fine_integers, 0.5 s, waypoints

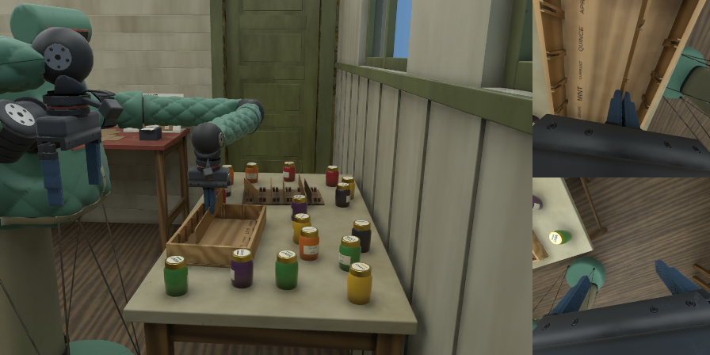R 484 -625 314, 0 0 -100, 0 -100 0, 110. L 566 -88 97, 0 5 -100, -100 -2 0, 2. Base. Camera 893 -1303 526, -13 96 -26, 99 14 0
48406,-62518,31374,-31393,-16,40,11000,56563,-8818,9703,-22154,21778,492,195,0,0,0

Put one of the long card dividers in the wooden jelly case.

48406,-62535,31367,-31403,-16,23,11000,56591,-8770,6408,-22339,21963,127,0,3,2,2
